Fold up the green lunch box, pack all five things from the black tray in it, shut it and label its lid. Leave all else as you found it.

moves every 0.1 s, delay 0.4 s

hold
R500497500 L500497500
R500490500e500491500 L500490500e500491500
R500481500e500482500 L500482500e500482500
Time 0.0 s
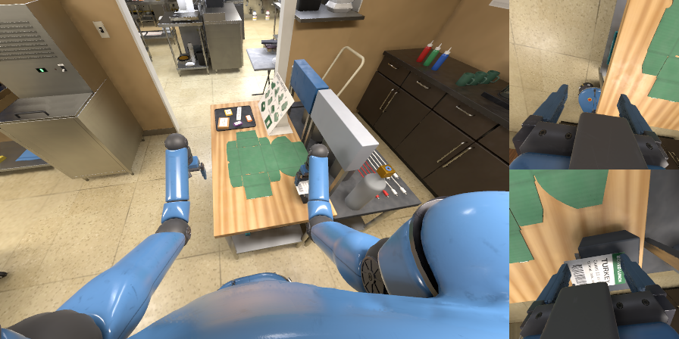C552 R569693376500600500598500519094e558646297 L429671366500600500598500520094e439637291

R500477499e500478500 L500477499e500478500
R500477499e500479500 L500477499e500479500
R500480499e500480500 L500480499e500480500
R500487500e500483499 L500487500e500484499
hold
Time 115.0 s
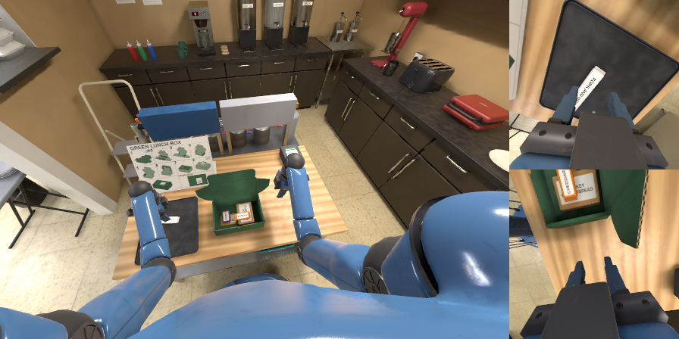C552 R530688357483599497482500598038e549652282 L391703335501600501543500410058e429650265

L484502500500515500500
L491501499500509500500
hold
hold
hold
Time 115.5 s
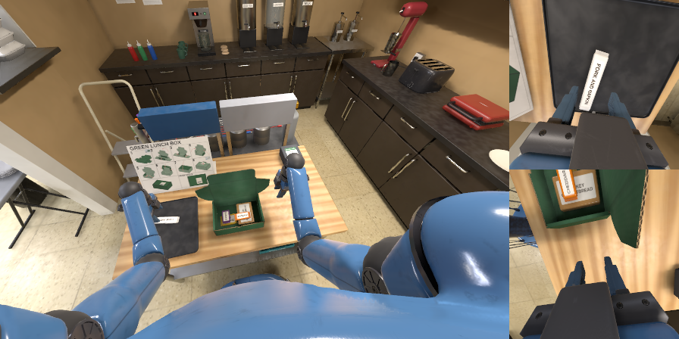C552 R530688357483599497482500598038e549652282 L380704335501600500512500401058e424647268

L500513501500500501494
L499527501
L499534500
L499534500
L500529500
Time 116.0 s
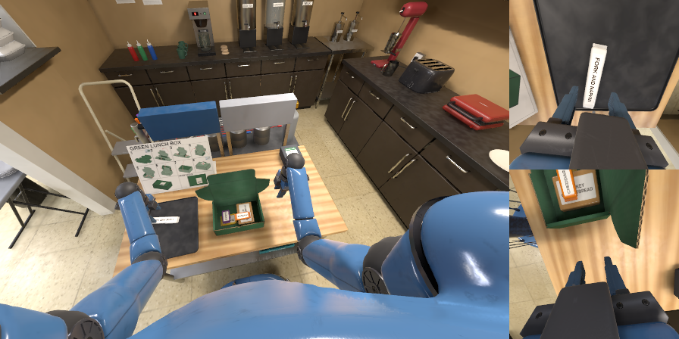C552 R530688357483599497482500598038e549652282 L378705334501600500504500400058e423647268

L500521500501500501500
L500511500
hold
L501499500500500500497
L500499500500500500494
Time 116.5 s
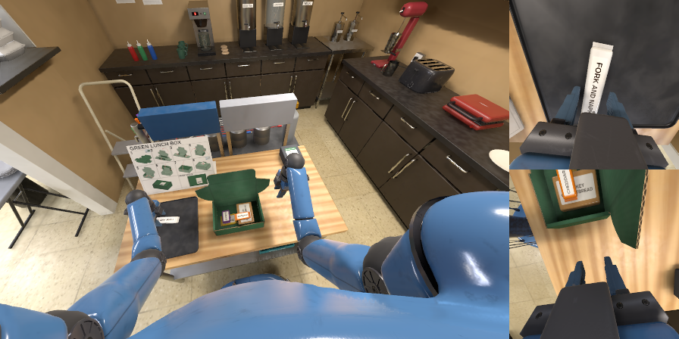C552 R531688357483599497482500598038e549652282 L378722335500600500503500400052e422646270

L500500500
L500500500500500500494
hold
L500499500500500500494
hold
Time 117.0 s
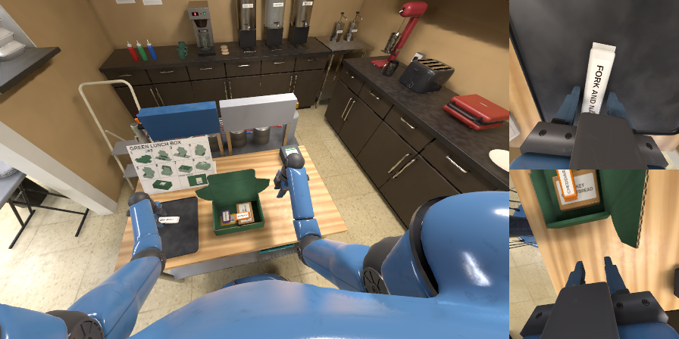C552 R530688357483599497482500598038e549652282 L378724335499600500503500400047e422645271

L500500499500500500494
hold
L500499500500500500494
L500493500
L500486500
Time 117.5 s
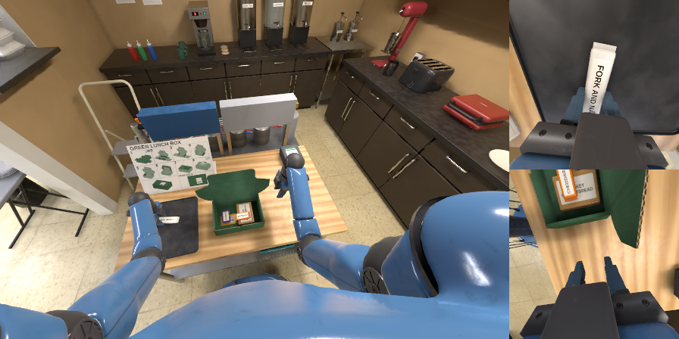C552 R530688357483599497482500598038e549652282 L378724335499600500503500400036e422645271

L500480500
L500478500
L501486499
L501495499
hold
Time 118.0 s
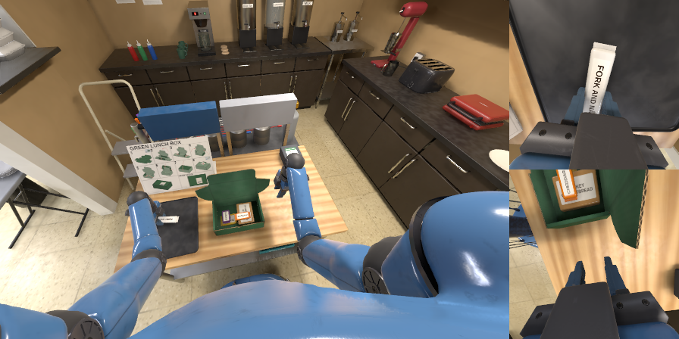C552 R530688357483599497482500598038e549652282 L378721335499600500503500400035e422646270

hold
L513496498
L527491496
L539487493500499500500
L546485492
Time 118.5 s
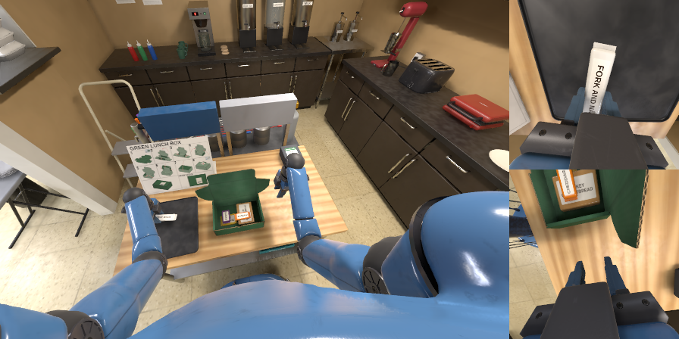C552 R530688357483599497482500598038e549652282 L378715335499600500503500400035e423647269

L548484492
L548484492500499499500
L548485492
L548486494
L549490497499498500500
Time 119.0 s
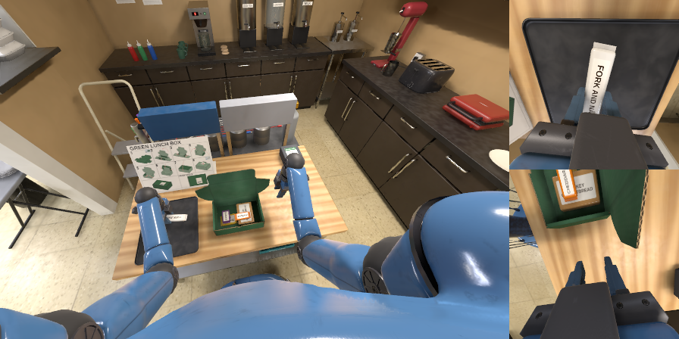C552 R530688357483599497482500598038e549652283 L396709332499600501504501400035e432651261

L550493501
L551496506500497499500
L551499508500497499500
L551500509500497499500
L550499509500497499500
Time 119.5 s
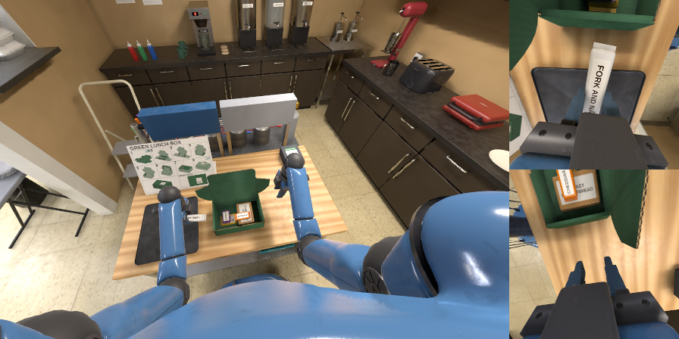C552 R530688357483599497482500598038e549652283 L423702329499600500507500400035e441655252

L550499509500497499500
L551499509500497499500
L551499509500497500500
L550501509500497500500
L546507508500497499500
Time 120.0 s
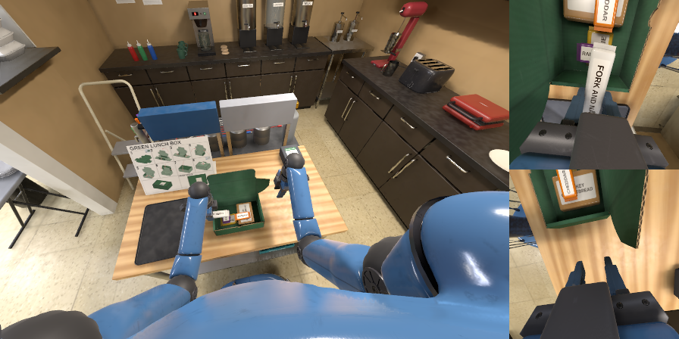C552 R530688357483599497482500598038e549652282 L451701333499600500512500401035e447655254

L539514507501497499500
L523523504
L507530501
L499527500
L498518500500500500514
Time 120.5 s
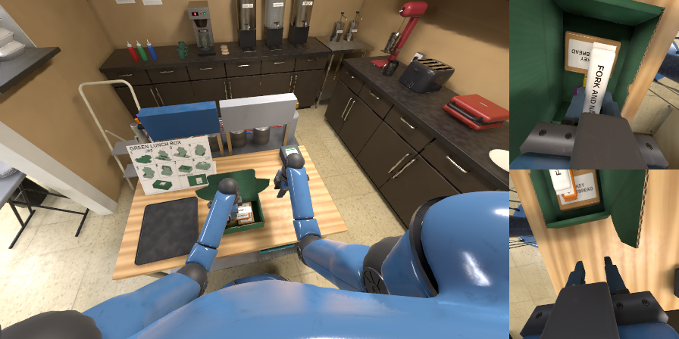C552 R530688357483599497482500598038e549652282 L477703338499600500518500402035e454652261

L499509500500500500510
L500503500
hold
L500503500
hold
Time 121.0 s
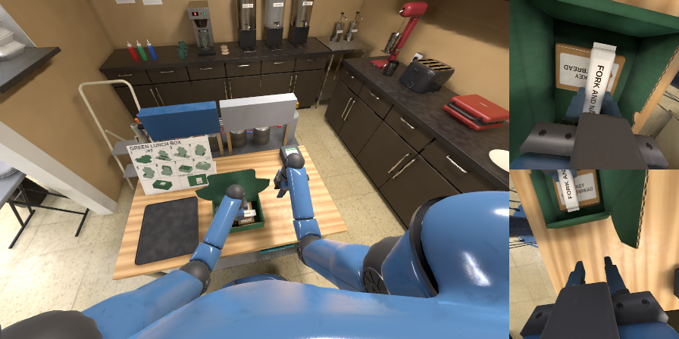C552 R531688357483599497482500598038e549652283 L481716339499600500519500402035e456651263

hold
hold
hold
R500499501 L500484500
R499499502500499500500 L500468500500500500494
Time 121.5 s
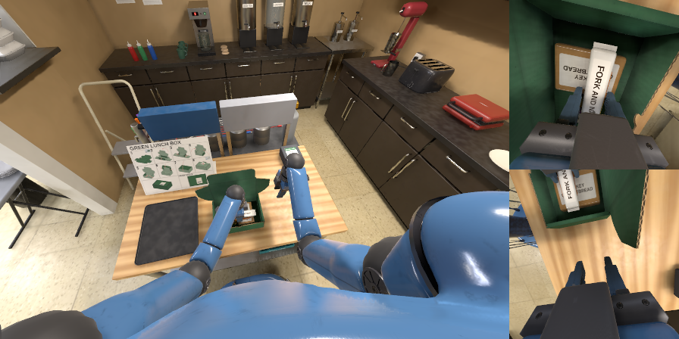C552 R530688357483599497482500598038e549652282 L481716339499600500519500402045e456651263

R499499501 L496460500500500499500
L489459499500500497500
L474470499501500491500
L461484499502500486500
L454491498503500485500
L453491499503500485500
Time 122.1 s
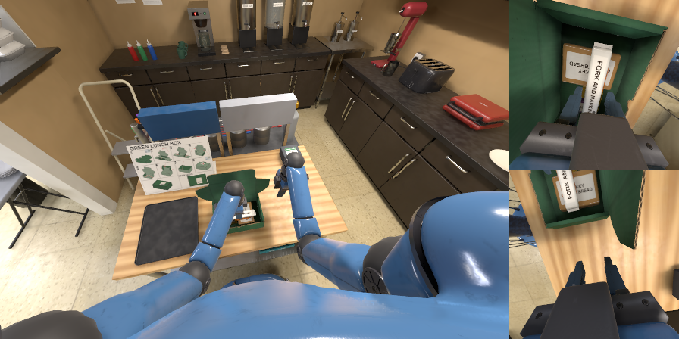C552 R530688358483599497481500598038e549652283 L480705339500600501519501402045e455652263

L453491499503500485500
L454492499503500485500
L455492499503500485500
L454492500503500485500
L455493500502500485500
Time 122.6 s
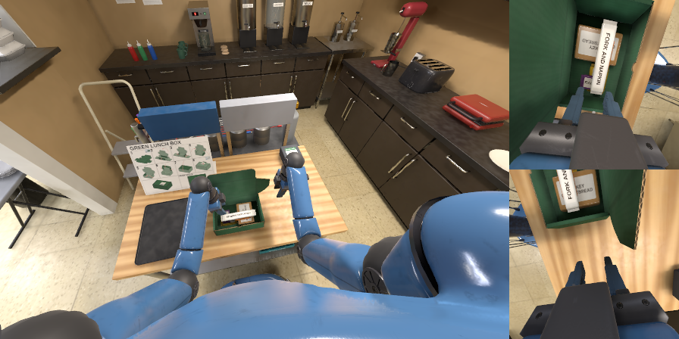C552 R530687358483599497481500598038e549652283 L460695338524597505519500402039e446654257

L458493500502500487500
L468494499502500490500
L480496499501500494500
L491498499501500497500
L498499500
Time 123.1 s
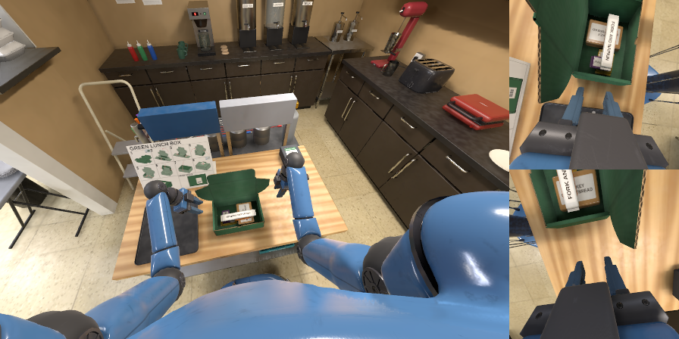C552 R530688358483598497481500598038e549652283 L435690338551585510519500402039e435652259

hold
hold
R497497513 L497501513499500501500
R493494525 L496503525
R488493528499500500500 L501503530
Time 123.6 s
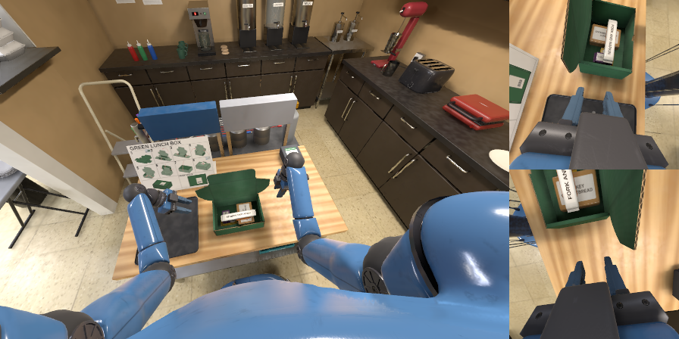C552 R530688358483599497481500598038e549652283 L425688338561579512519501402039e430651262

R482494524 L508503528
R476496512 L517501519500500500500
R474498500 L525499508
R475498494 L526499502
R479498494 L521499502
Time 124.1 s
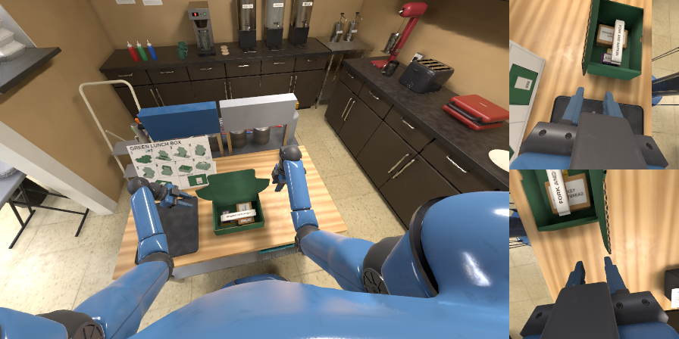C552 R527686366483598496481500598038e547649292 L424689346560579511519500402039e427647270

R488499497 L512499502
hold
hold
R500500500500500500492 L500500500500500500492
hold
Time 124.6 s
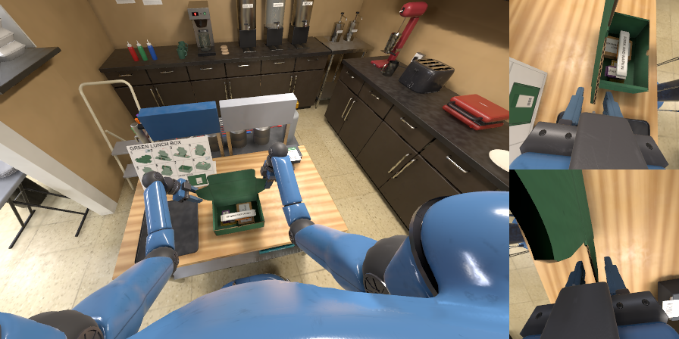C552 R514684368483599496481500598038e542647295 L435690353560579511519500402039e431647272

L500499499
hold
R500500500500500501492 L500500500500500500492
hold
R500500500500500500492 L500500500500500500492
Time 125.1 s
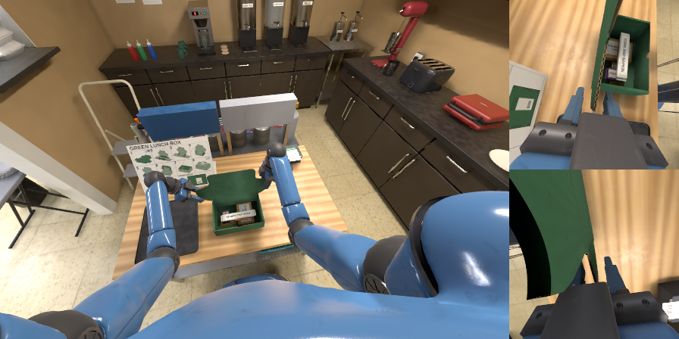C552 R513685367483599496481500598037e542647294 L437690352560579511519500402039e431647271

hold
R500499500500500500494 L500499499500500500493
hold
R500499500500500500497 L500500500500500500496
hold
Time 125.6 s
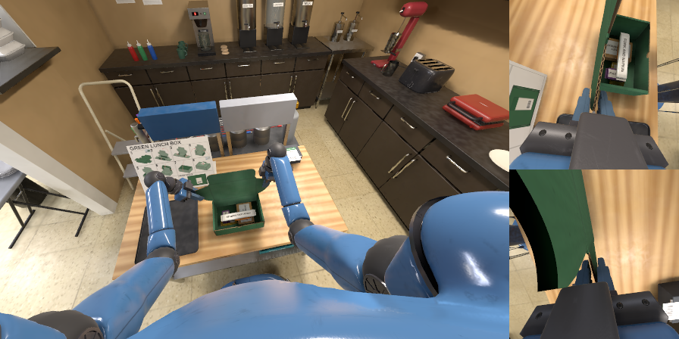C552 R513685367483598496481500598014e542647294 L436690353560579511519500402017e431647272

R500500499500501500500 L500500499500499500497
R501500496500508500500 L501500496500492500500
R501499494500515500500 L502500493500485500500
R501499492500518500500 L503500492500482500500
R500499492500519500500 L503500492500481500500
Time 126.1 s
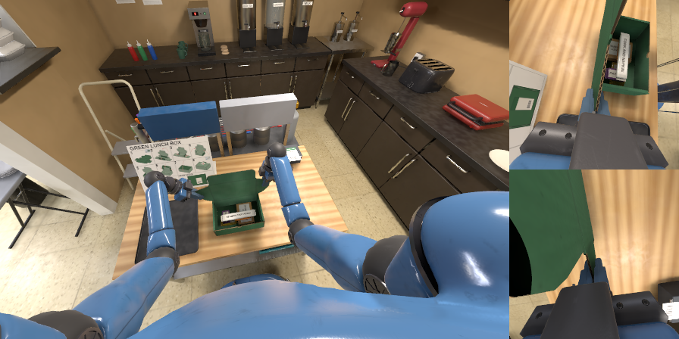C552 R513685368483598496481500598007e542647295 L436690353560579511519500402007e431647272

R500499493499519500500 L504500492500481500500
R499500493499519500500 L504500493500482500500
R498500493500519499500 L505500493500482500500
R498499493500518499500 L505500494500481500500
R498499493499518500500 L506500494500481500500
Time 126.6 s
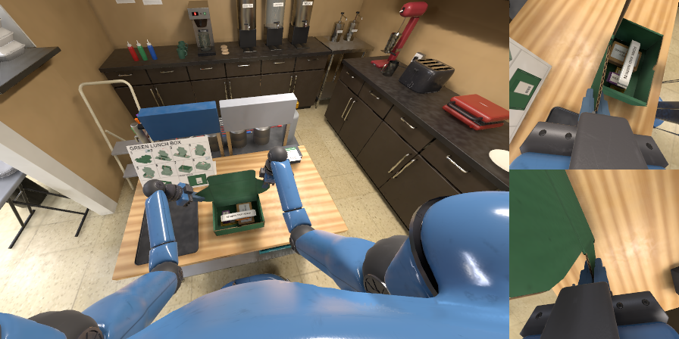C552 R513685365482598502507500600007e543649290 L437690350555579527544500410006e435652260

R497500493499519500500 L506500495500482500500
R496499494499519500500 L506500495500482500500
R496500494499519500500 L507500495501482501500
R496500494500519500500 L507500496501482501500
R495499494500518499500 L507500496500482500500
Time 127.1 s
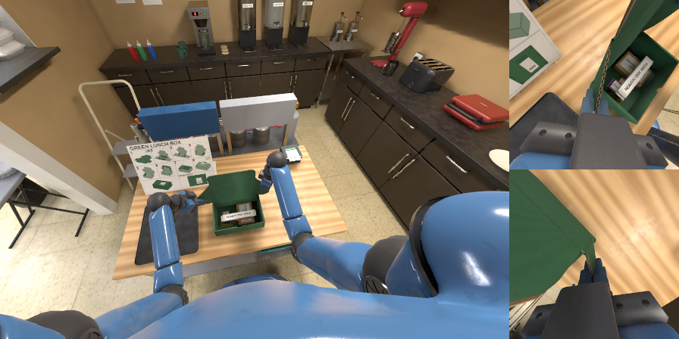C552 R513685361484598507541500591007e544652284 L440690346542579544573500431006e442656246

R495499495499518500500 L507500497500481500500
R495500496499518500500 L508500498500481500500
R494500496500518500500 L508500498501482500500
R494500495501519500500 L508501498502482500500
R494500495501519501500 L508501498502482500500
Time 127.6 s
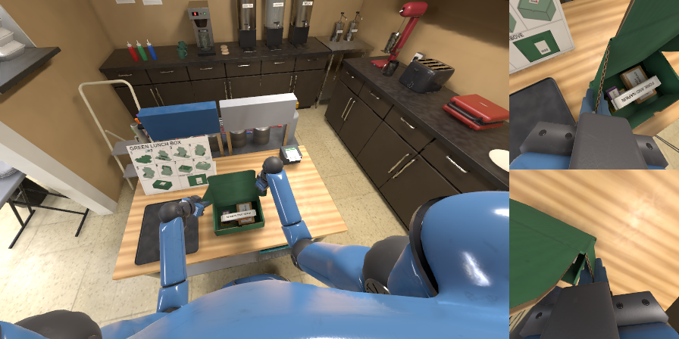C552 R510685358488598513571500570007e543653279 L443690344524579556592500461006e446657234

R494500495501518501500 L508501498502482499500
R494501495503517501500 L508502498504483499500
R495502494505516502500 L508504497506484500500
R496504491509514503500 L507505495510487501500
R497506489512511504500 L506507493513489501500
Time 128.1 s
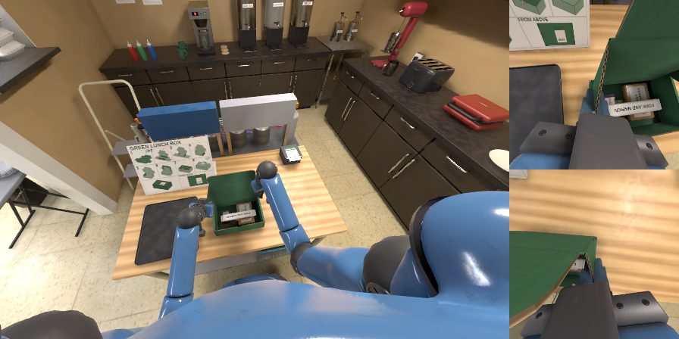C552 R507685356492598518591500541007e543654276 L448690343502578563600501496006e446656227

R499508488515506504500 L504509492516493501500
R501509488516503504500 L502510492517497502500
R502510489517500503500 L501511492517500503500
R503511490517499503500 L501512493518501504500
R503511491517498503500 L500512494517502504500
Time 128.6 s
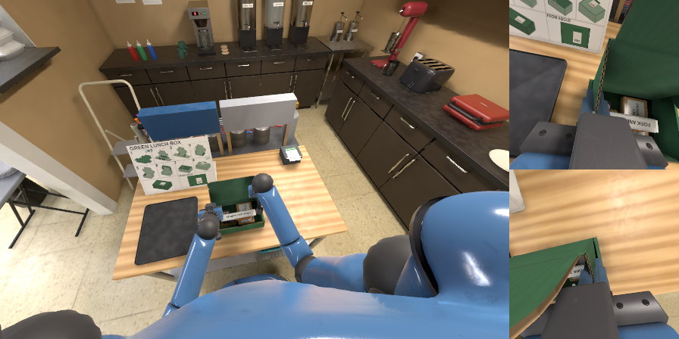C552 R505687352494594534599501513006e546656266 L451692341482567572597500524006e443656221

R503511492516498502500 L500512494515502504500
R502511493515498501500 L499512495514502505500
R502511494515497501500 L498512496514502505500
R501510495513497501500 L499511497512502504500
L500509498
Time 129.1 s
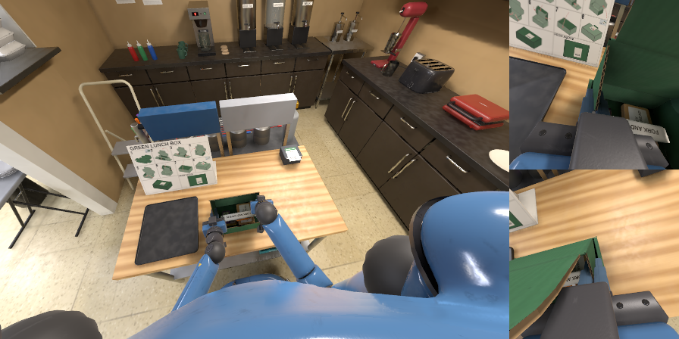C552 R506692346489577562599503513007e559656245 L452697337479538590597497524006e438653212

R500501499 L500507499
hold
hold
R499499500499500499515
hold
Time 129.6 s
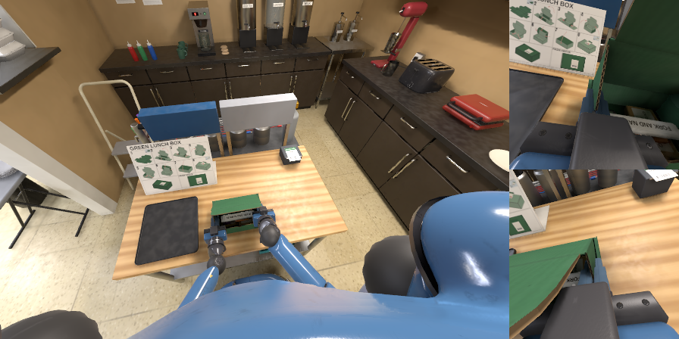C552 R507697344485560579598502518007e567653237 L452702335480515597598500520006e438654214

hold
hold
R500500501
hold
R501500500
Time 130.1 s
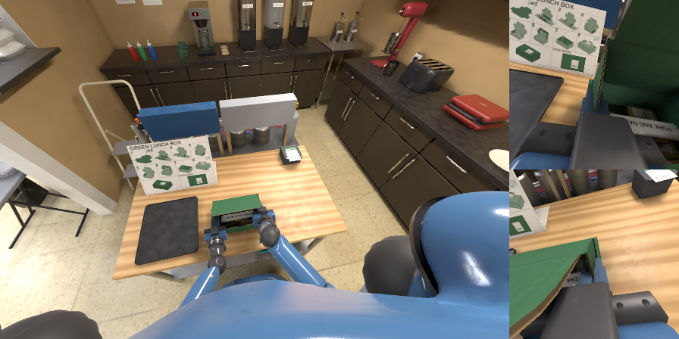C552 R507697344485560579598501517006e567653237 L452702336480515597598500520006e438654214

R502493491
R504483479
R505476472500498498500
R506472470499495495500
R506470473499491492500
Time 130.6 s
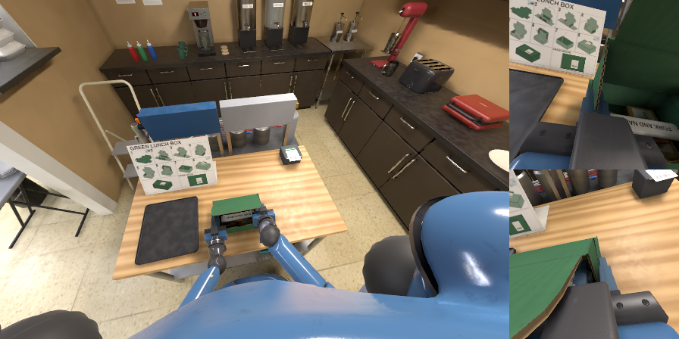C552 R507697344485560578598501518021e567654237 L452702336480515597598500520006e438654215

R504470478499488489500
R504470480499487487500
R504470480499486487530
R502471482499486488500
R499472486499487488500
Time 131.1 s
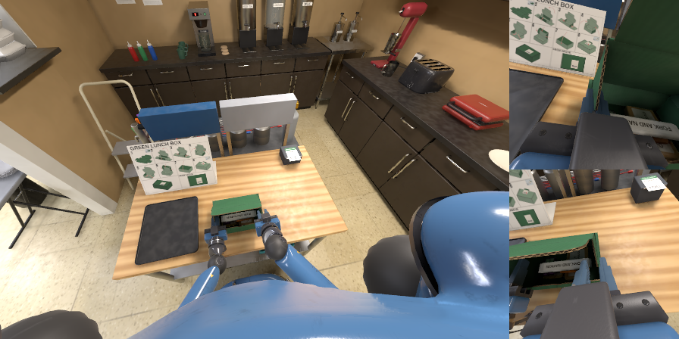C552 R510684329484562577597495525021e579649231 L452702336480514597598500520006e438654215

R495477495499487487500
R492483503499487487500
R489486509499487487500
R487487512499487487500
R486487513499486487500
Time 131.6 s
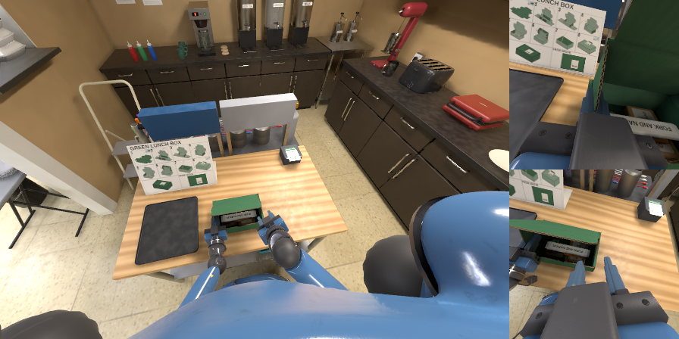C552 R511667319480567571583474548044e585647231 L452702336480514597598500520006e438654215

R486487513499486488500
R486488513498487488500
R487488513499487487500
R486489512499487487500
R485492511499487488500
